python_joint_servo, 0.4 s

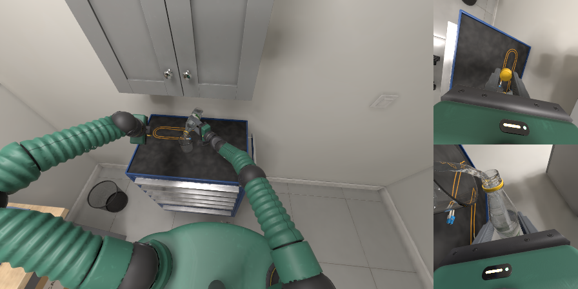R joints -19 95 15 36 131 41 -64, 752 230 116, 65 75 -4, 7 -1 100, 59. L joints 83 49 85 118 94 -49 139, 540 378 251, 51 20 -84, 85 4 53, 31. Torso joints 824. Base. Camera 107 12 840, 57 6 -82, 11 -99 0
right.servo_j([-0.331, 1.661, 0.255, 0.624, 2.291, 0.717, -1.117])
right.gripper.move(0.059)
left.servo_j([1.445, 0.850, 1.484, 2.058, 1.638, -0.863, 2.431])
left.gripper.move(0.031)
torso.move(0.824)
base.move(0.000, 0.000, 0.000)

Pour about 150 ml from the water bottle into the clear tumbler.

right.servo_j([-0.331, 1.657, 0.254, 0.628, 2.296, 0.723, -1.140])
right.gripper.move(0.055)
left.servo_j([1.447, 0.849, 1.485, 2.060, 1.638, -0.862, 2.431])
left.gripper.move(0.027)
